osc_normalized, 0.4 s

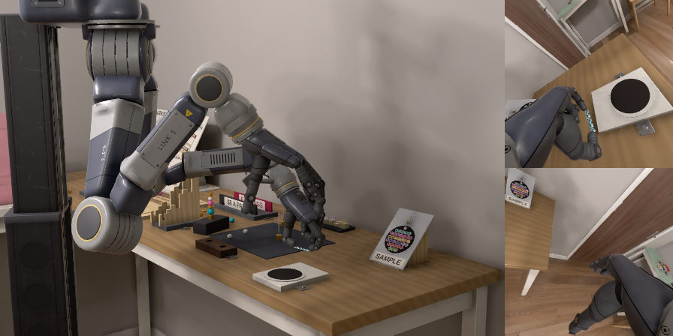R 348 -350 252, 0 0 -100, 100 0 0, 96, tips 15 -12 123, 21 106 124, 4 106 125, -13 107 122, -28 104 102. L 456 56 47, 0 0 -100, -66 76 0, 26, tips 16 -19 107, 17 -75 107, 6 -45 63, -10 -43 56, -22 -41 51. Base. Camera 182 -1493 528, 10 98 -18, 99 -11 -2

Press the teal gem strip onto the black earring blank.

[0.000, -0.002, -0.001, 0.000, 0.000, 0.000, -1.00, 0.000, 0.000, 0.000, 0.000, 0.000, 0.000, 0.000, 0.000, 0.000, 0.000, 0.000, 0.000, 0.000, 0.000, 0.000, -0.187, -0.315, -0.106, 0.001, 0.000, -0.302, 0.77, 0.000, 0.000, 0.000, 0.000, 0.000, 0.000, 0.000, 0.000, 0.000, 0.000, 0.000, 0.000, 0.000, 0.000, 0.000, 0.000, 0.000, 0.000]
